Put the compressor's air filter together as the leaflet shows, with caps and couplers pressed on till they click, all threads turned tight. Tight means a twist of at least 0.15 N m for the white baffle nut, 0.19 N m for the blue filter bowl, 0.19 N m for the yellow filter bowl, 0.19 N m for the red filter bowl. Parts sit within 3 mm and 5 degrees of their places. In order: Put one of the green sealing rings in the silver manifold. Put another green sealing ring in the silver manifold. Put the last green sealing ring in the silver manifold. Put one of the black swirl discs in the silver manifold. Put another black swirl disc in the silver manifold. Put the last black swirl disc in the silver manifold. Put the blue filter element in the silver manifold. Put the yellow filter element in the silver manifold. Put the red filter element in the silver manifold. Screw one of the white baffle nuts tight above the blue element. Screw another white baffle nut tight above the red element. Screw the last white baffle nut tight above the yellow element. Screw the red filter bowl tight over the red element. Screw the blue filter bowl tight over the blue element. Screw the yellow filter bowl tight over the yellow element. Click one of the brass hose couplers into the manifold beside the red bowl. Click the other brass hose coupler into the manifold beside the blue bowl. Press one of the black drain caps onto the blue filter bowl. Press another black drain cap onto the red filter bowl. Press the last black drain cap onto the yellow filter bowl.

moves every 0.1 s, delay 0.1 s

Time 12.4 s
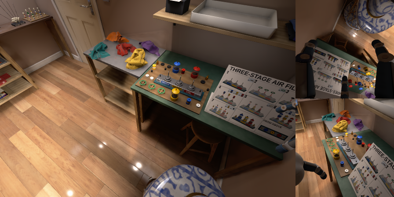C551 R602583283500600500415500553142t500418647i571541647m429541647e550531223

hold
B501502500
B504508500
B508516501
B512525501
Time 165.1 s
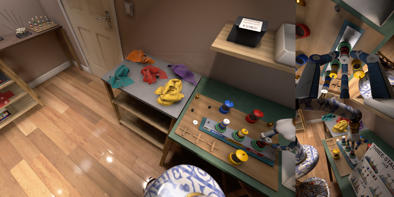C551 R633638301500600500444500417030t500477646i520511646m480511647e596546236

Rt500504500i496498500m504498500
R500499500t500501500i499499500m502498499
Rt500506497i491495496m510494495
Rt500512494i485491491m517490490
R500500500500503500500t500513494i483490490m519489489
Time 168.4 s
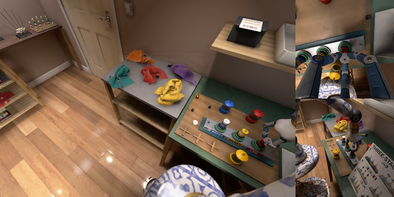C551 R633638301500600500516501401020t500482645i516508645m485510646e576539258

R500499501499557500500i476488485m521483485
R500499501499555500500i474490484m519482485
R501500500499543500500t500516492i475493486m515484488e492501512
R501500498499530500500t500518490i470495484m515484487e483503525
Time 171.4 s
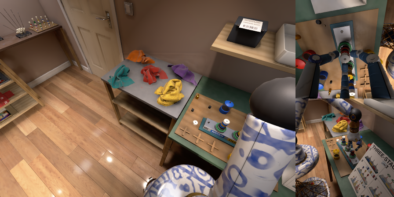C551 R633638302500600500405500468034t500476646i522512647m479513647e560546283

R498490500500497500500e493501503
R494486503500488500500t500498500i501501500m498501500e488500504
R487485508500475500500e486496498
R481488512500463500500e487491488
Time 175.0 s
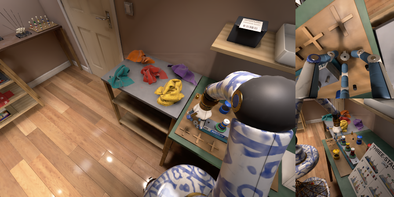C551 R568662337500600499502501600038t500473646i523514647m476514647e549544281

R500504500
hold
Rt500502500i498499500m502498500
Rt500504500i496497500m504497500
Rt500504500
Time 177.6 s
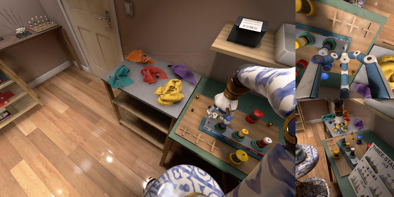C551 R582631330500600501425499566021t500482646i516509645m484509646e554535262

R530492485499449500500
R529498485500449500500
R529500485500450499500e505500498
R528500485500451499500
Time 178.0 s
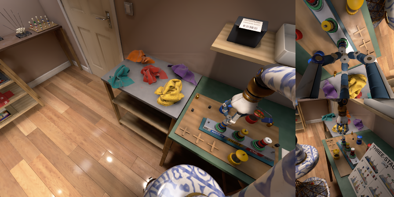C551 R595627323500600500400500494021t500482646i516509645m484509646e558534259

R522500488500460500500
R517500491500471500500
R513500493500476499500
R513500493500476499500e508501496
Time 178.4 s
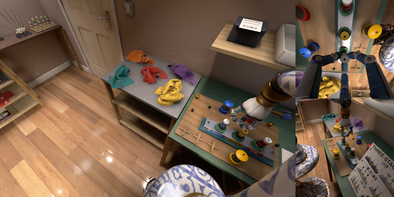C551 R604627318500600500418500443021t500482646i516509645m484509646e561535258

R511501494500480500500e517501490
R508501495500486501500e524502484
R506499496501490501500e526502481
R506498497501490500500e526504480
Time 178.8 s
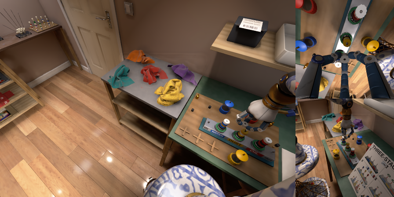C551 R609628316500600499436499423021t500482646i516509645m484509646e567535254

R506498497501490500500e526505480
R505499497501490501500t500509496i489495495m513494494e526507481
R505499497501490501500e526508482
R506499498501490500500e526510483
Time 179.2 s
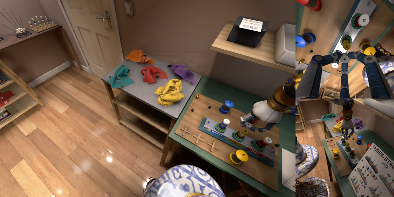C551 R611628314500600499449499414021t500482646i516509646m484509646e579537246

R505499497501490500500e524511485
R505499497501491500500e521511487
R503499498500495500500e513507493
Re505503498
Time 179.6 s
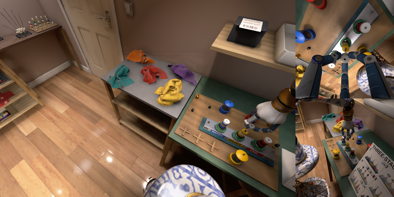C551 R614627313500600500461500408021t500482646i516509646m484510646e589542239

hold
hold
hold
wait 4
R502508500e509505499
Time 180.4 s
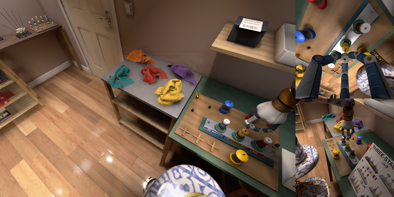C551 R614627313500600500462500408021t500482646i516509646m484510646e590542238

R503516500e517510497
R503517500e516511497
R501513500i488496495m512492494e512509498
R500509500e509507498
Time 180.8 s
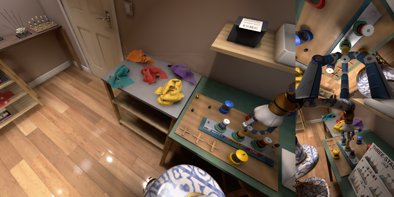C551 R615633313500600500462500408021t500482646i516509646m484510646e596546238

R500507500e508505498
R500506500e506504499
R500506500
R499504500
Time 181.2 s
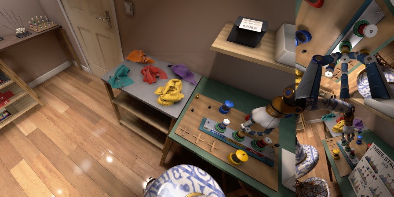C551 R615637313500600500462500408021t500482646i515510646m483509646e599548237

R499502500
R500501500
hold
hold
R499500500500524500500
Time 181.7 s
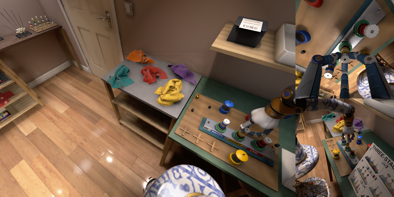C551 R615637313500600500462500408021t500482646i515510646m483509646e600549238

R499500500499548501500
R499500501499556501500
R500500501499557500500
R499500501499557500500
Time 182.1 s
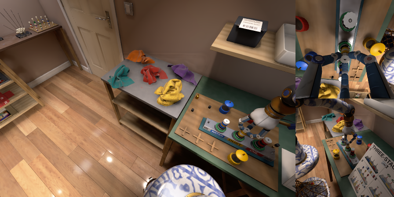C551 R615637313500600500412500452021t500482645i516509646m484510646e593544241

R499500501500557501500
R499500501500557501500
R499500501499557501500
R499500501499557501500e490496508
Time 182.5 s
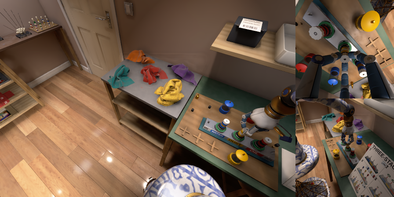C551 R614637313500600500407500536021t500482646i516508646m484509646e585540246

R499500502499557500500
R499500502499557500500
R499500502499557501500
R499500501500557501500i487497494m512494494
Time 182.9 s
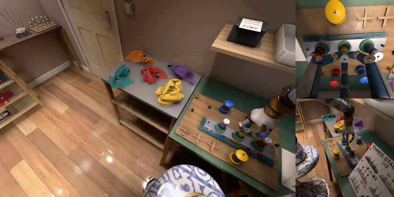C551 R614637313500600500467500595021t500481646i516508646m484509646e580538249

R499500501500557500500
R499500501499556500500e495499505
R499500502499556501500
R499500502500557501500
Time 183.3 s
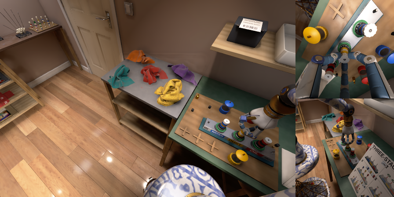C551 R614637313500600500550500586020t500482646i515509646m483509646e577537252

R499500501500557500500
R499500501499557500500i489496495
R499500501499557501500
R499500501500557500500
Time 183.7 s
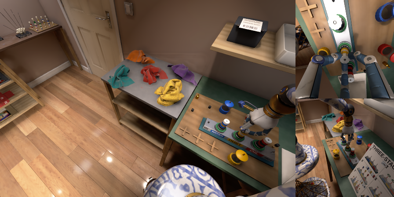C551 R614637313500600500599500517020t500483645i515509646m483510646e574537254

R499501501500557500500
R499501501499556500500e499500503
R500500501499557501500
R500501500500557501500
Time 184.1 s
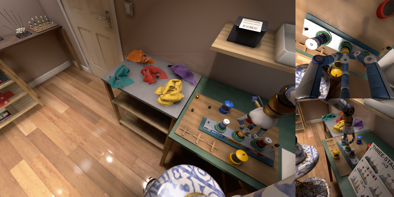C551 R614637313500600500577500436020t500483645i515510646m484511646e572537256

R499501500500557500500
R499500500499557500500i488494494m513491493
R499501500499554500500
R499501500500541500500
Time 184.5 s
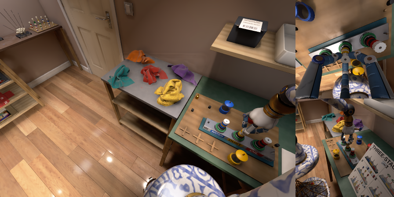C551 R614637313500600500501500400020t500483645i516509646m484511646e570537258

R498500500500526500500i486495494
R499501501500520500500
R499501501500519500500
R499501501499518500500i486497494m511490494
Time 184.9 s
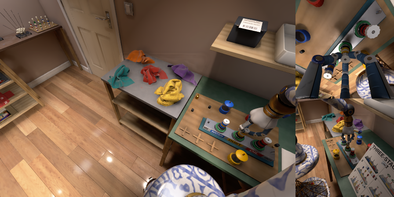C551 R614637313500600500460501408020t500483645i517509646m485511646e569537259

R499501500499518501500e492501509
R499502500499518500500
R498502500499518499500e472504526
R499501500500517499500e469506529
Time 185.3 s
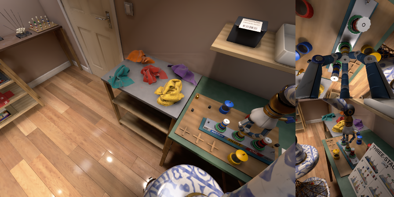C551 R614637313500600500436500423020t500483645i516509646m484510646e565537263

R499501501500517500500e470509530
R499501500499517500500e471513531
R499500500499517499500e472516532
R500500501500512499500e479513524
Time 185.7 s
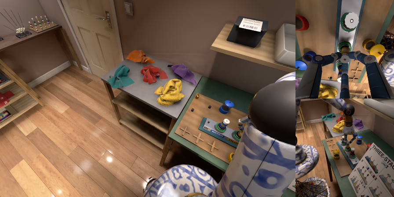C551 R614637313499600500418500443020t500482645i516509646m484510646e552540275

R500500501500505499500
hold
hold
Rt500506497i490498496m509494495
Rt500502499i497499499m503498499
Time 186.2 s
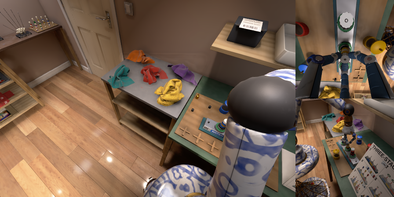C551 R614637313500600500413501450022t500482645i517510646m484510646e547544281

Rt500499500i501500500m499500500
Rt500498500i501501500m499500500
Rt500498500i501501500m498501500
Rt500498500i501501500m498501500
Rt500497500i502502500m497502500
Ri502502499
hold
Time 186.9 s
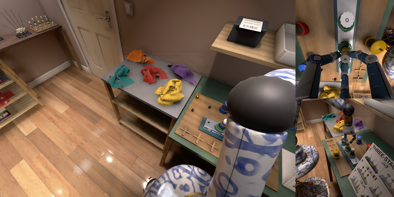C551 R614637313500600500414500450028t500479646i519511646m481512646e547544281

Rt500498500i501501500m498500500
R500500500500495500500t500498501i501501501e499502503
R500500500500474501500t500498501e500500501
R499500500499453501500i501500501
